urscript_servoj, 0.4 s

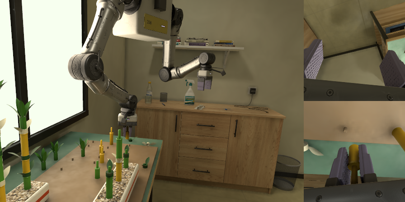R joints 9 37 -101 102 2 -64 145, 44 -156 71, 0 0 -100, -73 -68 0, 17. L joints -16 14 -3 133 14 -115 13, 273 264 309, 0 0 -100, 0 -100 0, 94. Torso joints 652. Base. Camera 758 -923 441, -58 79 -18, 80 60 4
servoj([0.1531, 0.6391, -1.7669, 1.7736, 0.0375, -1.1206, 2.5332]) # right
rq_move(209) # right
servoj([-0.2749, 0.2490, -0.0506, 2.3131, 0.2490, -2.0061, 0.2257]) # left
rq_move(0) # left
set_torso([0.652])
set_base([0.000, 0.000, 0.0000])

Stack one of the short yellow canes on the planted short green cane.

servoj([0.2788, 0.8387, -1.7480, 1.9300, 0.1667, -1.0722, 2.4584]) # right
rq_move(255) # right
servoj([-0.2742, 0.2491, -0.0508, 2.3147, 0.2490, -2.0087, 0.2262]) # left
set_base([0.000, 0.000, -0.0002])
